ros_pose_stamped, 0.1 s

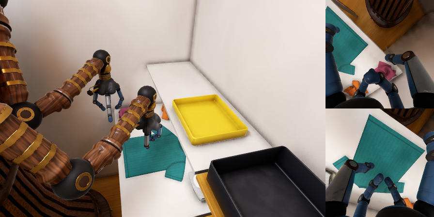R 576 -19 914, 0 0 -100, 39 92 0, 50, tips 0 -35 179, 140 0 161, 0 35 179, 2 0 159. L 424 222 1000, -1 -4 -100, -100 9 1, 50, tips 0 34 178, 139 0 161, 0 -35 179, 26 0 113. Camera 395 -660 1615, 30 75 -59, 94 -35 3
right_pose: {position: {x: 0.5760, y: -0.0187, z: 0.9143}, orientation: {x: -0.198, y: -0.980, z: -0.001, w: 0.000}}
right_gripper: {position: 0.0502}
right_thumb: {thumb_x: 0.0000, thumb_y: -0.0349, thumb_z: 0.1789}
right_index: {index_x: 0.1400, index_y: 0.0000, index_z: 0.1606}
right_middle: {middle_x: 0.0000, middle_y: 0.0349, middle_z: 0.1790}
right_ring: {ring_x: 0.0021, ring_y: 0.0000, ring_z: 0.1592}
left_pose: {position: {x: 0.4239, y: 0.2223, z: 1.0004}, orientation: {x: 0.673, y: -0.740, z: 0.012, w: 0.018}}
left_gripper: {position: 0.0498}
left_thumb: {thumb_x: 0.0000, thumb_y: 0.0345, thumb_z: 0.1784}
left_index: {index_x: 0.1394, index_y: 0.0000, index_z: 0.1608}
left_middle: {middle_x: 0.0000, middle_y: -0.0349, middle_z: 0.1785}
left_ring: {ring_x: 0.0258, ring_y: 0.0000, ring_z: 0.1135}

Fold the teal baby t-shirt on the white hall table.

right_pose: {position: {x: 0.5729, y: -0.0174, z: 0.9135}, orientation: {x: -0.266, y: -0.964, z: -0.001, w: 0.001}}
right_index: {index_x: 0.1403, index_y: 0.0000, index_z: 0.1603}
right_middle: {middle_x: 0.0000, middle_y: 0.0345, middle_z: 0.1789}
right_ring: {ring_x: 0.0111, ring_y: 0.0000, ring_z: 0.1502}
left_pose: {position: {x: 0.4312, y: 0.2187, z: 0.9900}, orientation: {x: 0.672, y: -0.739, z: 0.022, w: 0.026}}
left_gripper: {position: 0.0497}
left_index: {index_x: 0.1399, index_y: 0.0000, index_z: 0.1600}
left_middle: {middle_x: 0.0000, middle_y: -0.0350, middle_z: 0.1785}
left_ring: {ring_x: 0.0253, ring_y: 0.0000, ring_z: 0.1134}
